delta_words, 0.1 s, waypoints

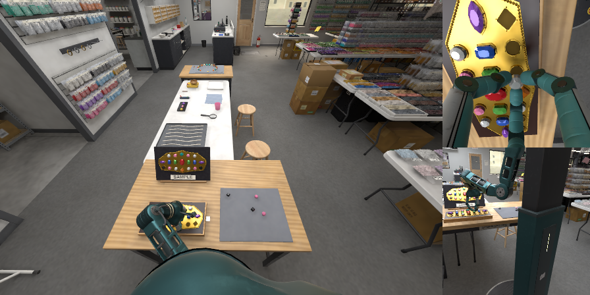R -208 766 251, 0 100 0, -59 0 -81, 15, tips 0 -16 152, 13 8 152, -14 8 152. Base. Head -19 45. Camera 833, 0 71 71, 100 0 0

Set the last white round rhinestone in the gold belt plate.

R left 1 down 1 cw 1 close 14t500509496i487492493m511493494 B500500500
